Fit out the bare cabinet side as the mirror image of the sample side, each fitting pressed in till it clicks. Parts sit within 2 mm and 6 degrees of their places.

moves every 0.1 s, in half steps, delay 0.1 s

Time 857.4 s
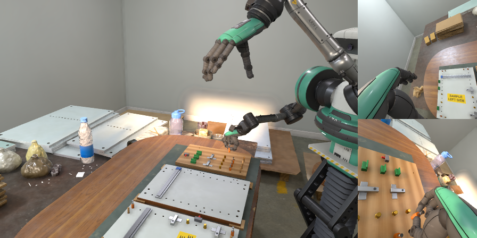C519 R569654569499600500444499583000t518535606i519556608m507544564r490541558l479541553e655613597 L532529419499600500597500524096t515512623i521394624m504394625r487393622l472396602e616538406

R401480467500470502500
R393484469500470502500e415500485
R391486468500470502500e418498479
R389488468500472504500
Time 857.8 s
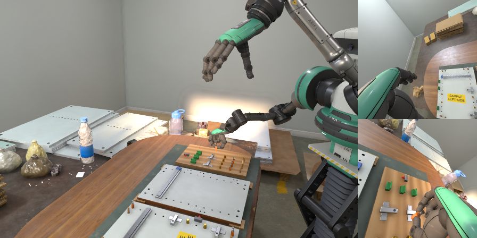C519 R546649562498600502427498568000t518535606i519556608m507544564r490541558l478541553e635613594 L532529419499600500597500524096t515512623i521394624m504394625r487393622l472396602e616538406

R389494468500470504500
R391500468502470504500
R391506468502470504500
R391510466500470502500
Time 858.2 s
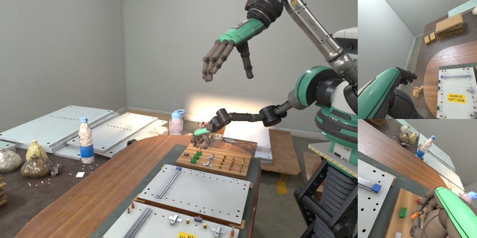C519 R524648556496600502415496552000t518535606i519556608m507544564r490541558l478541553e620614585 L532529418499600500597500524096t515512623i521394624m504394625r487393622l472396602e616538406

R391514466500470502500
R393518467502472504500
R393522467502472504500
R395526467500470504500
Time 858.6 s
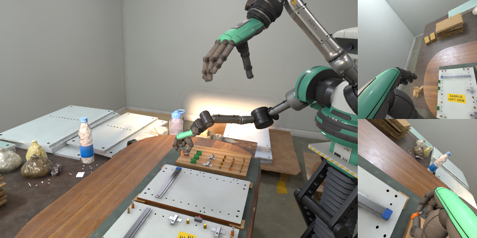C519 R502652550496600502406495534000t518535606i519556608m507544564r490541558l478541553e606612573 L532529419499600500597500524096t515512623i521394624m504394625r487393622l472396602e616538406

R411536470500472504500
R438552479502478504500
R467556488502486504500
R488546495
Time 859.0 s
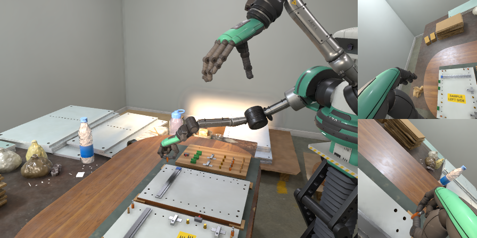C519 R488659546494600502402494520000t518535606i519556608m507544564r490541558l478541553e598608564 L532530418499600500597500524096t515512623i521394624m504394625r487393622l472396602e616538406

R500530498
hold
hold
hold
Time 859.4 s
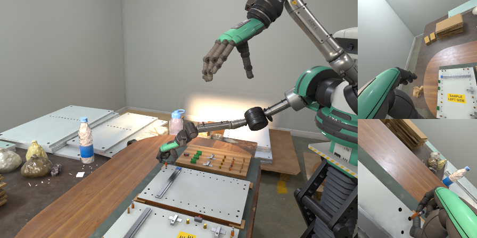C519 R487664546493600501402493519000t518535606i519556608m507544564r490541558l478541553e597609561 L532529419499600500597500524096t515512623i521394624m504394625r487393622l472396602e616538406

hold
R500504500496500500500
R502508500494500501500
R502508500
R502506500
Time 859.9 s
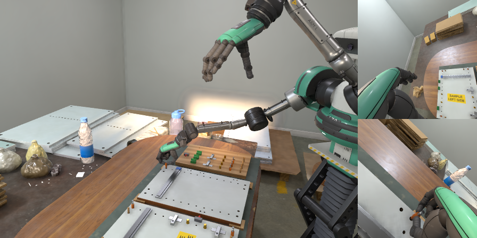C519 R488665546492600499402493519000t518535606i519556608m507544564r490541558l478541553e598609561 L532529419500600500597500524096t515512623i521394624m504394625r487393622l472396602e616538406

R500508500
R500512500
R500512500
R500510500
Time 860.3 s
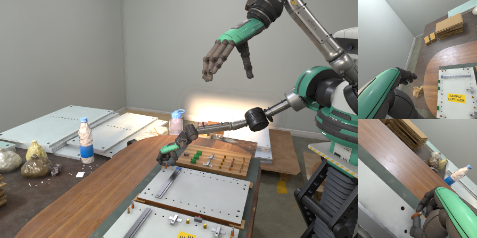C519 R487667546492600499402493519000t518535606i519556608m507544564r490541558l478541553e597609561 L532529418500600500597500524096t515512623i521394624m504394625r487393622l472396602e616538406

hold
R500502500
hold
hold
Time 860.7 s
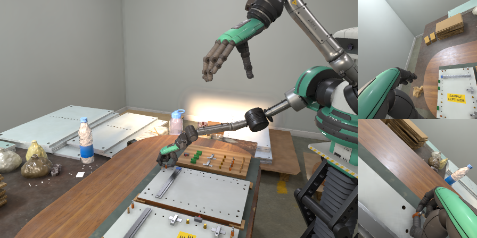C519 R487668546492600499402493519000t518535606i519556608m507544564r490541558l478541553e597609560 L532529419499600500597500524096t515512623i521394624m504394625r487393622l472396602e616538406

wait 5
Rt500501500i500498499
Rt500500501i500499500
Rt500499500i500501500
R500502502t500498500i500502500
Rt500497500i500503500
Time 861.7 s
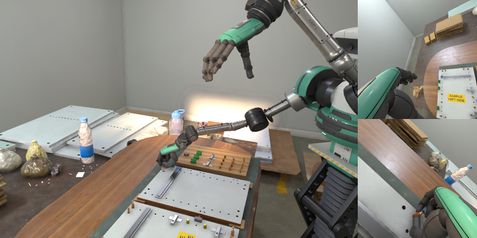C519 R487668546492600499402493519002t518533606i518558608m507544564r490541558l478541553e597609560 L532529418500600500597500524096t515512623i521394624m504394625r487393622l472396602e616538406

R500500500t500497500i500503500
Rt500496500i499506500m500499504r500500502l500499502
Rt500498500m500500506r500498503l500499504
Rm500500506r500499506
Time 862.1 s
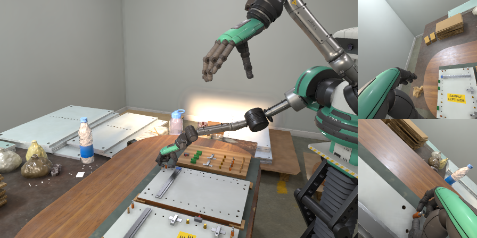C519 R487668546492600499402493519008t518530606i518562608m507543567r490541559l478541554e597609560 L532529419500600500597500524096t515512623i521394624m504394625r487393622l472396602e616538406

Rm500500505l500500503
R500492500m500500504
R500476500r500500502l500500502
R500462502r500500502
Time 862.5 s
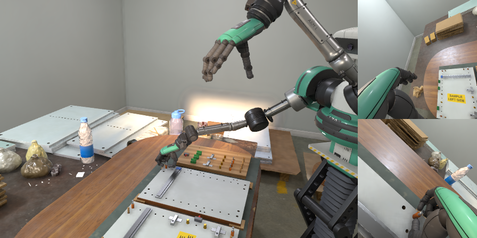C519 R487667546492600499402493519010t518529606i518564608m507544573r490540564l478540558e597609561 L532530418500600500597500524096t515512623i521394624m504394625r487393622l472396602e616538406

R500456502
R506464499500500498500l501499501
R515478495501500494500
R521494496501500492500
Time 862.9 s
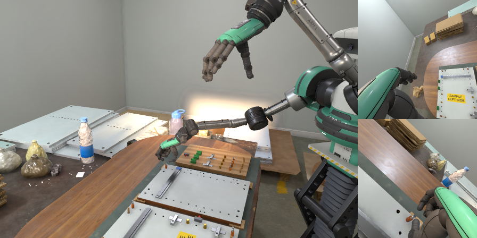C519 R489660546494600499402494519010t518529606i518564608m507544574r490540566l478539559e598609563 L532529419500600500597500524096t515512623i521394624m504394625r487393622l472396602e616538406

R521498496501500490500e503498512
R516502498
R508504499500500496500
R504510500
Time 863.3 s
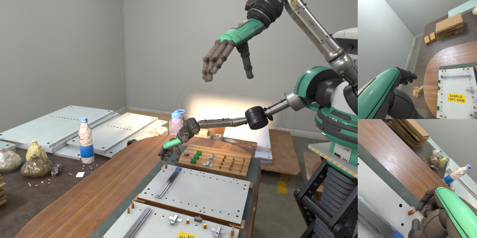C519 R492660545498600500402498519010t518529606i518564608m507544574r490540566l479539559e599609565 L532529419500600500597500524096t515512623i521394624m504394625r487393622l472396602e616538406

R502514500
R502518500
R504522502
R504528502
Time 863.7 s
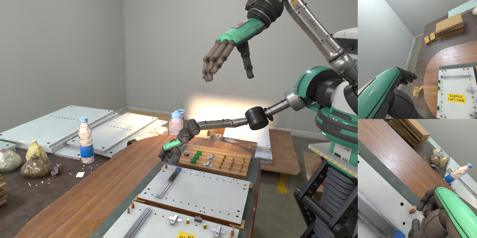C519 R492662545498600500402498519009t518529606i518563606m507544574r490540566l479539559e599609564 L532529418499600500597500524096t515512623i521394624m504394625r487393622l472396602e616538406

R506534505i499502502
R506538503i499502503
R508540503i499503505
R508540503i499504506
